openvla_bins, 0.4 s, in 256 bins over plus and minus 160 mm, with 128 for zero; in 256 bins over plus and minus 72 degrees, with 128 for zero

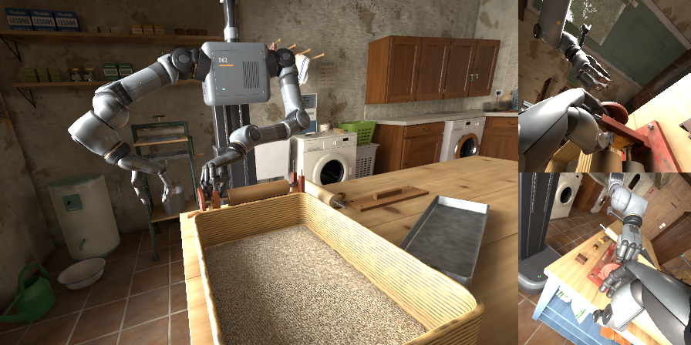R -291 69 660, 7 96 27, 93 -16 33, 34, tips 17 22 124, 26 72 125, 6 72 125, -15 72 121. L -134 62 710, -2 99 -14, 81 10 58, 7, tips 16 -31 123, 25 -65 125, 6 -44 71, -13 -40 63. Base. Camera 1163, -6 -96 -28

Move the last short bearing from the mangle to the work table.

128 128 128 128 128 128 90 128 128 128 128 128 128 128 128 128 128 128 128 127 90 118 128 128 128 0 128 128 128 128 128 128 128 128 125 128 128 125 128 128 128
